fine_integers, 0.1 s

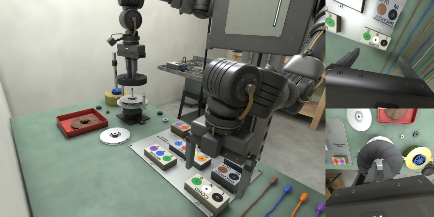R 451 -340 1059, 1 0 -100, 14 -99 0, 16. L 639 153 960, 0 0 -100, 0 100 0, 110. Base. Camera 956 278 1253, -69 -60 -40, -67 74 3
45132,-33954,105942,-31338,-2129,-136,1634,63942,15263,96019,0,31413,3,11000,0,0,0

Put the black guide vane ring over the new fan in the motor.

45093,-33894,102320,-31350,-2137,-33,1932,64039,15327,95940,0,31418,-7,11000,-15,1,-1
